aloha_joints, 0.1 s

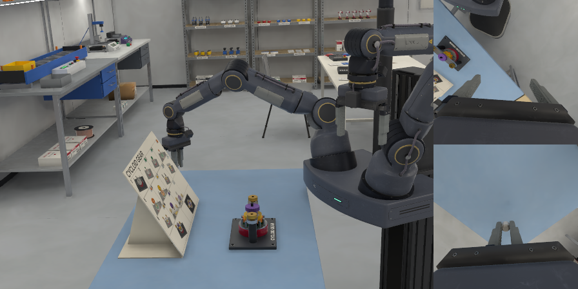R joints 18 56 -45 58 25 62 15, 502 -566 63, 1 0 -100, 92 40 1, 17. L joints -21 -11 -22 97 -25 93 16, 311 349 382, 0 1 -100, -31 95 0, 110. Torso joints 583. Base. Camera 1111 1427 775, -35 -89 -29, -92 38 -5
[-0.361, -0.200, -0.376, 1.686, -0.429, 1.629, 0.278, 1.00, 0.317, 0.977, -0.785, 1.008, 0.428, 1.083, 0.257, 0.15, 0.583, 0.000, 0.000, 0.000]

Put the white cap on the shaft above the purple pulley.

[-0.360, -0.200, -0.377, 1.689, -0.428, 1.626, 0.278, 1.00, 0.145, 0.906, -0.832, 1.224, 0.417, 1.006, 0.276, 0.07, 0.584, 0.000, 0.000, 0.000]
